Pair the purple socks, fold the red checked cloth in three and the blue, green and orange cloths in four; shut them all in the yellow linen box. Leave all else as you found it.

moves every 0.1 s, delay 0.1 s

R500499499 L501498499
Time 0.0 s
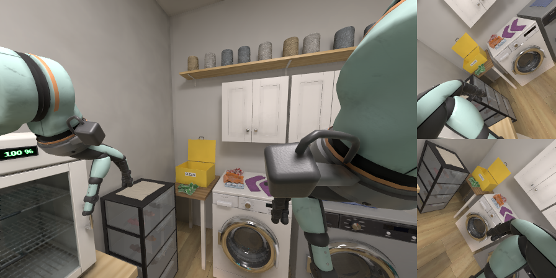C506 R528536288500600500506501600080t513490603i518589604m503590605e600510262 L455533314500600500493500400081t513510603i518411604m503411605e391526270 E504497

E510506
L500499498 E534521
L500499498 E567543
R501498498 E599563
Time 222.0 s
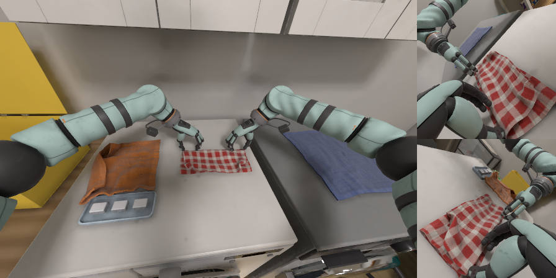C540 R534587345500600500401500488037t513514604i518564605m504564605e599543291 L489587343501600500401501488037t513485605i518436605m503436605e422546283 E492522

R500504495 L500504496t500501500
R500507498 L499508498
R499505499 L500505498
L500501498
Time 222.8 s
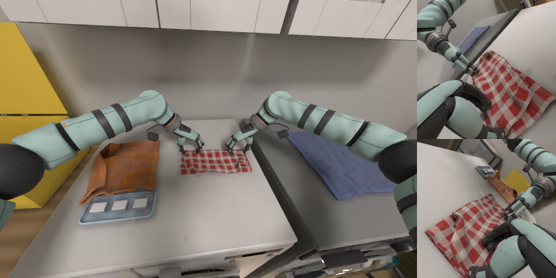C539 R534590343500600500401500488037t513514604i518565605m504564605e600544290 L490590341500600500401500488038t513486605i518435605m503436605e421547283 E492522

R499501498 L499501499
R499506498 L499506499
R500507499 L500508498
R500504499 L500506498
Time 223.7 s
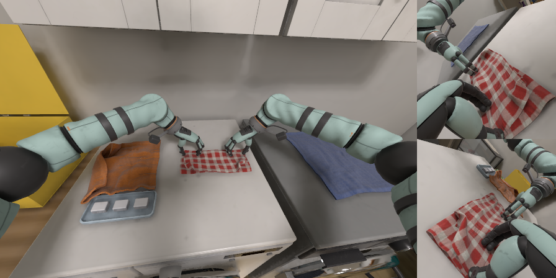C539 R534592344500600500401500488038t512514604i518564605m504564605e600546292 L490592342500600500401500488038t511486604i518435605m503436605e422549284 E492522

R500502500 Lt503499500
L499502500
R500502500 Lt504499501
Rt500503499i500499500m500499500 Lt502497500i500502500m500501500
Rt501509499i500495500m500497500 L500501499t501490499i500506500m500503500
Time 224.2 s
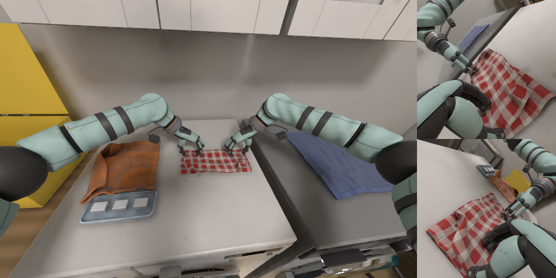C539 R534591344500600500401500488037t513514605i518565605m504564605e600545291 L490592342500600500401500488038t512486604i518435605m503435605e422549284 E492522

R500501499t501513498i500492499m500496499 Lt502482497i500511498m500506499
Rt501513498m500496499 Lt502481496i500512498m500507499
R499502499t501513497i500492498m500494498 Li500510498m500507499
Rt500506499i500496500m500495500 L500501499t500496500i500504500
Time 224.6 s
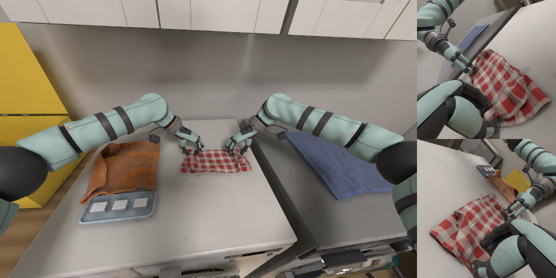C539 R534591344500600500401500488022t513525603i518558604m504561604e600545291 L490592342500600500401500488015t514471602i518445604m503441604e422549284 E492522

Rt500501500i500498500m500497500 L499501499t500502501m500503500
Rt500498501 L499502499t500504502i500500501
Rt500497501m500499500 Lm500501501
R500502499t500497501i500501500 Lt499505502
R500502499500500500500t500496501i500501501 L498503499
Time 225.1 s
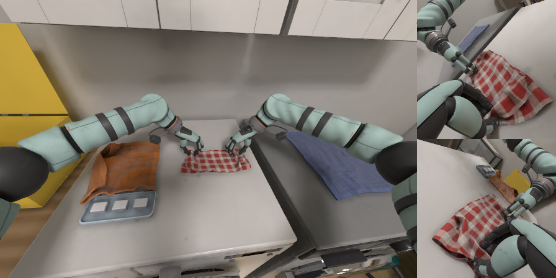C539 R534592344500600500401500488017t513527603i518556604m504558604e600545291 L490592342501600500401501488012t513471603i518447605m503445605e422549284 E492522

Li500499500
Rt500496501 Lt500505501i500498500
R500503500t500495501i500502500m500501500 L499503500t500507502i500496501m500498501
Rt500493501i500503500m500502500 Lt500510502i500494501m500496501
Ri500504500 Lt500510502i500494501m500495501
R500502500t499492502i500504501m500502501 Lt499510501i500494500m500495500
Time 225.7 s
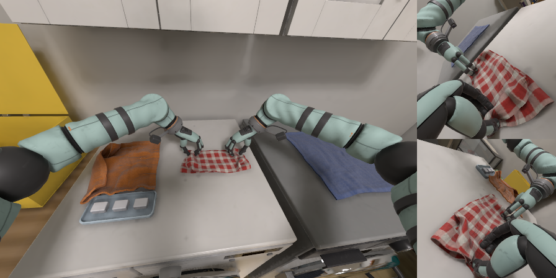C539 R533592344499600500401500488020t513525603i518557605m504558604e600546291 L491592342501600500401501488016t513473603i518445605m503444605e422549284 E492522

Rt500492502m500502501 Lt499510501i500495500m500496500
Rt500492501 Lt500510501m500497500
Rt500492501i500502500 Lt500509501m500497500
Rt500495501i500501500m500499501 Lt500501500i500500501m500499500
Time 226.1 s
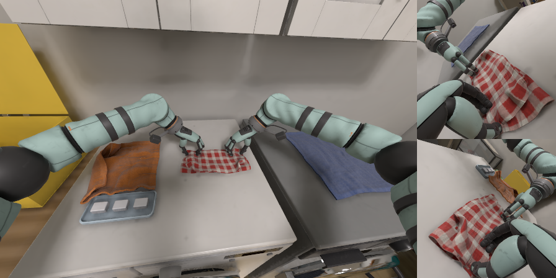C539 R533591344500600500401500488027t513521604i518560606m504560605e600546292 L491592342500600500401500488027t513479604i518439605m503439605e422549284 E492522

R500503499t500496501i500499500 L499503499t501492499i500505499m500503499
Rt500503500i500497500m500499500 Lt501485497i500510498m500506499
Rt501510498i500493499m500497499 Lt502482495i500511497m500507498
R500503500t501517496i500489497m500495498 L500502500t502486496i500508498m500505499
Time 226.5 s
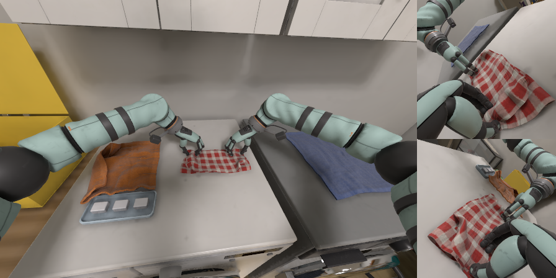C539 R533591344500600500401500488027t512519605i518559605m504559606e600545291 L491592342500600500401500488015t513472602i518445604m503442604e423549284 E492522

Rt502519495i500489497m500494498 Lt501492498i500505499m500504500
R499502499t501512497 L499502500t500497500i500503500m500502501
Rt500503499i500496499m500498500 L499502499t500501501i500502500m500501501
Rt500497501i500498500 Lt500502502i500501501
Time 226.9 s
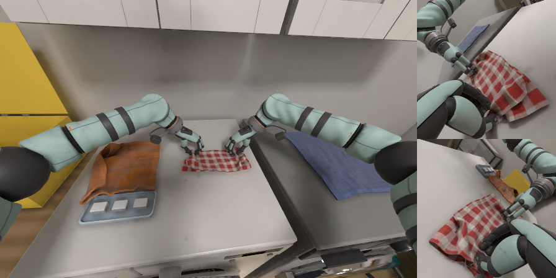C539 R533592344500600500401500488005t514535601i518551604m504554604e600546291 L491592342501600500401501488006t514465601i518448604m503446604e423549284 E492522

R501502499t499495502i500500501m500500501 Lt500504502i500500501
R501503499t499495502 L498503499t499505502i500499501
Rt499495502i500501501
hold
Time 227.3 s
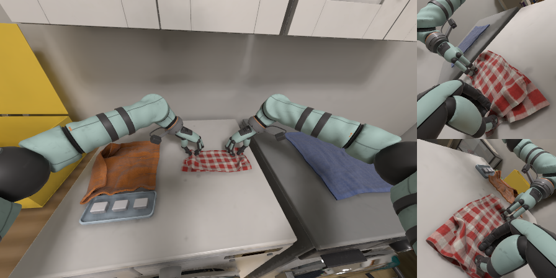C539 R533592344499600500401499488009t513531603i518551604m504554604e600546291 L491592342501600500401501488008t513467602i518448605m503446604e422549284 E492522

Rt500496501 Lt500505502m500500501
R500504499t500496501 L499503500i500498501
Rt500495502i500503501m500501501 Lt500507502m500499501
R500504499m500501501 Lt499507502m500500501
Rt500495502 L500503499t499507501
R499503499t500496501i500502501m500499501 Lt499506501i500500501m500501500
Rt500495501 L500503500t500506501m500501500
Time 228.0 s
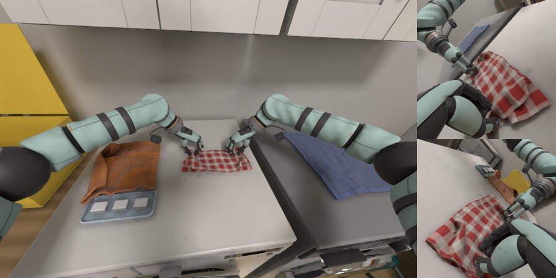C539 R533592344499600500401499488010t513530604i518551605m504554605e600546292 L491592342501600500401501488011t513470603i518447605m503446605e423549285 E492522

Rt500498500i500501500m500501500 L500503500t500501501i500501500
R499504499t501506499i500497499m500499499 Lt501493498i500505498m500503499
R499503499t501512497i500493498m500497499 Lt502485495i500509496m500505498
Rt502516495i500490497m500495499 L500503499t502485495i500509496m500506498
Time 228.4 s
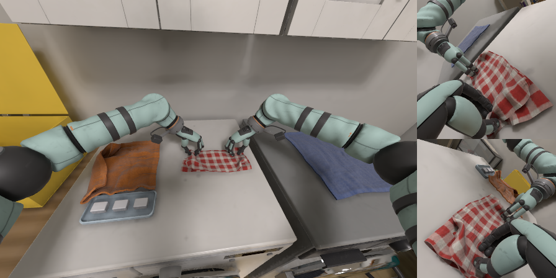C539 R532592344500600500401500488010t513529604i517551605m504553604e600546292 L491592342500600500401501488010t513471603i518450605m503448605e423549285 E492522

Rt502513495 L500502499i499508497
R500503499t502512495i499490497m500495499 Lt501489496i499508497
L500502499t501488496i499509497
R500503499t501512495i499490496
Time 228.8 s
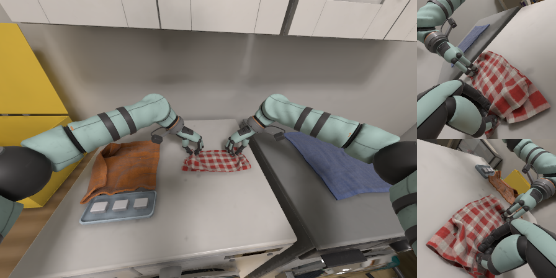C539 R532592343499600500401499488001t513535603i517548605m503550604e600546292 L492592342500600500401500488003t513466602i517451604m503450604e423549284 E492522

R500503500t502513495m500495498 L501503500m500505499
R500503500i500490496 Lt502488495i500510496
R499503500
L501503500t502487495m501505498
hold
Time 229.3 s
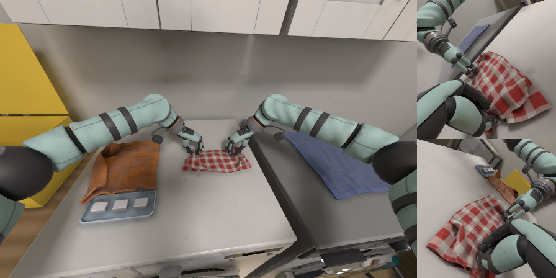C539 R532592344499600500401499488001t513536603i518548604m503550604e599546292 L492592342500600500401500488002t513466603i518452604m503451605e424549285 E492522

Li499510497
hold
hold
R500498499 L499498499i499510496
R500493499 L499493499m500505498
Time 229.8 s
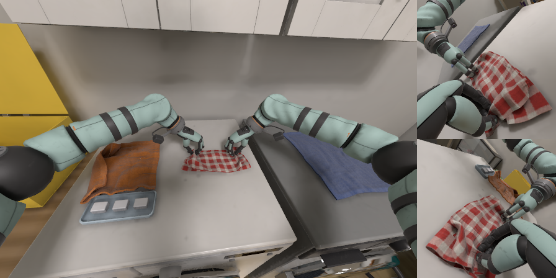C539 R532592344500600500401500488000t513536603i518548604m503550604e599546292 L492592342500600500401500488002t513466603i518452605m504452604e424549285 E492522

R500489499 L500489499
R500486498 L500486497t502486494i499511496
R500485496i499489496 L499485495
R500485495 L499485493
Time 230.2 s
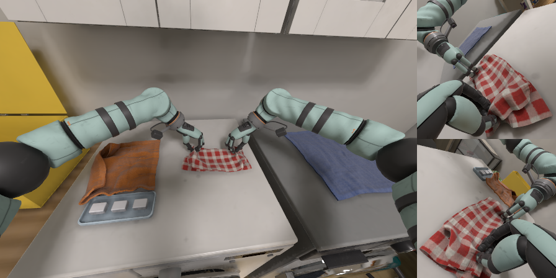C540 R532587343500600500401500488000t513536603i518548605m503550604e599544291 L492587341500600500401500488001t512466603i517452605m504452604e424547284 E492522

R500485495 L500484493
R500485495t501513494 L500484493
R500485495m501495498 L500485493m500505498
R500485495 L500486493
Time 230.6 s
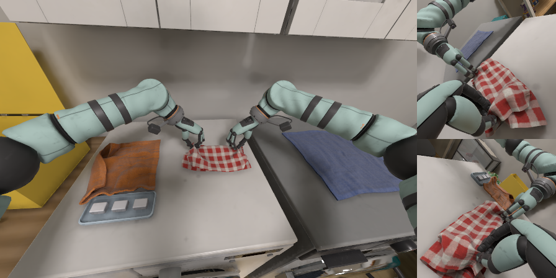C540 R532581341500600500401500488000t513536603i518548605m503550604e600541290 L493581339500600500401500488001t512466603i517452605m504452604e422543283 E492522

R500490497 L499490495
Rm500495498
hold
hold
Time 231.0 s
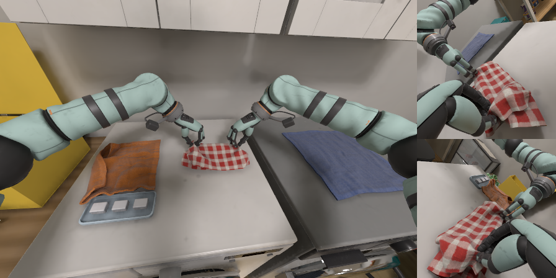C539 R532578341500600500401500487000t513536603i518548605m504550604e601539290 L493578338500600500401500488001t512466603i517452605m504452604e421541283 E492522

hold
R498500502 L498501501
R496502505 L496502505
R495503507500500499500 L495503507
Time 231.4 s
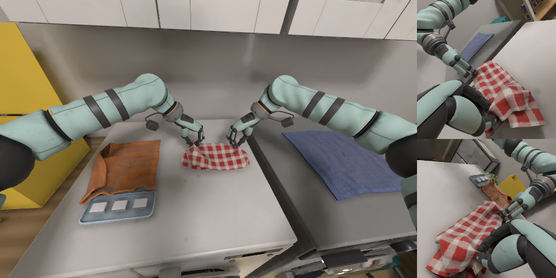C539 R531578342500600500401500488000t513536603i518548605m504550604e600539290 L492578339500600500401500488001t512466603i517452605m504452604e421541283 E492522

R495503507 L495503507
R495503507 L495503506500500501500
R496503507 L496503505
R497504506 L497504505
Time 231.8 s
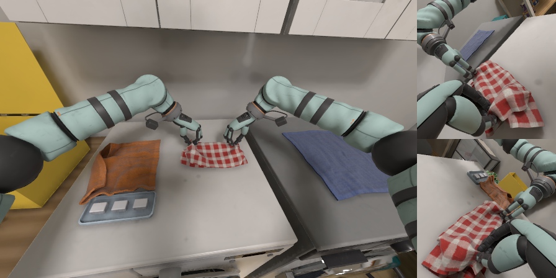C540 R530580345500600500401500487000t513536603i518548605m504550604e596541292 L491580342500600500401499488001t512466603i517452605m504452604e424543284 E492522

R498505506 L498505506
R498506506 L498506506
R498506506 L498507505
R499506506 L498507504
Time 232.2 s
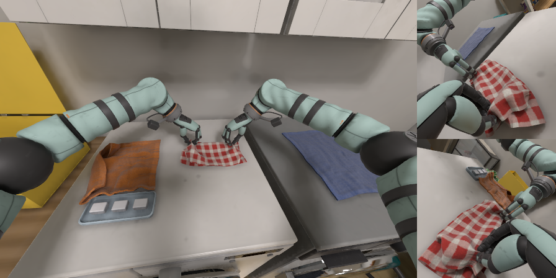C540 R529583349500600500401500487000t513536603i518548605m504550604e593543294 L490583345500600500401499488001t512466603i517452605m504453604e426545284 E492522

R499505505 L498505504
R499502503 L498502502
L499500499
hold
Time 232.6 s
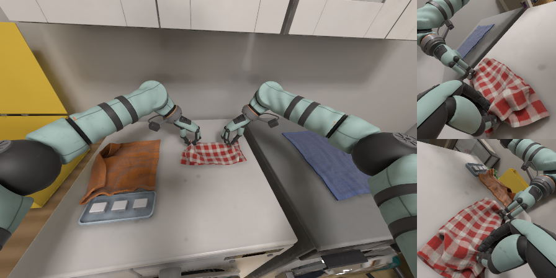C540 R528586351500600500401500487000t513536603i518548605m504550604e591544295 L489586347499600500401499488001t512466603i517452605m504453604e428546285 E492522

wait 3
R501499499t501511495i499490496
Rt501510496i499491497m500496499
R501498499t501506498i499494498m500497499
R502498499t500497500i500500499m499500500
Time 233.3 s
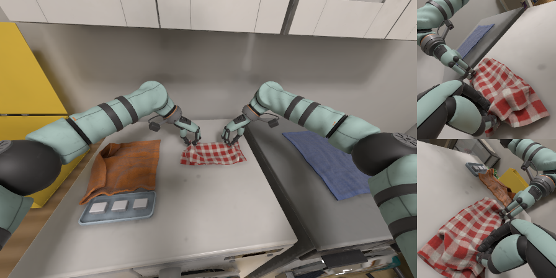C540 R529586351500600500401500487000t513536603i518548605m504550605e591544295 L489586347499600500401499488001t512466603i517452605m504452604e428546285 E492522

Rt500491501i500505500m500503500
R501499499t500491501i501504500m500502500
R501499499t500489501i500508501m500506500
R501498498t500494501i500504501m500503501
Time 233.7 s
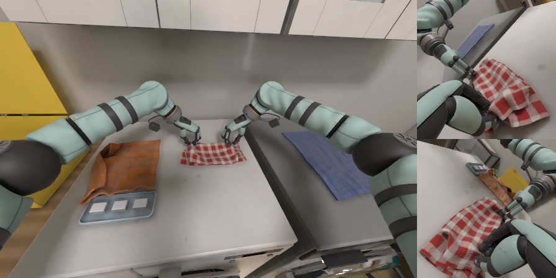C540 R529586351500600500401500488010t513529604i518551605m503552605e591544295 L489586347499600500401499488001t512466603i517452605m504453604e428546285 E492522

R501498498t500494500i500506500m500506500
R502498499t500497500i500502500m500502500
Rt500495500i500505500m500505500
R501498499t500497500i500502500m500502500
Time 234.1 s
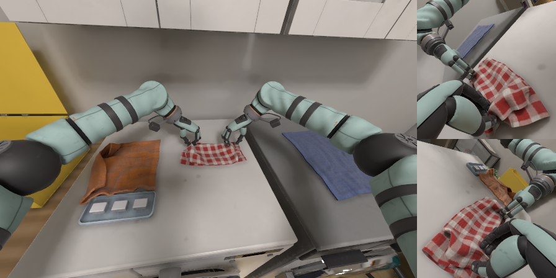C540 R530586351500600500401500488023t513522604i518557605m503557605e591544295 L489586347499600500401499488001t512466603i517452605m504453604e428546285 E492522

R501499499t500494500i500506500m500506500
R501499499t500497500i500502500m500502500
R501498498t500494500i500506500m500506500
R502498498t500498500i500502500m500502500
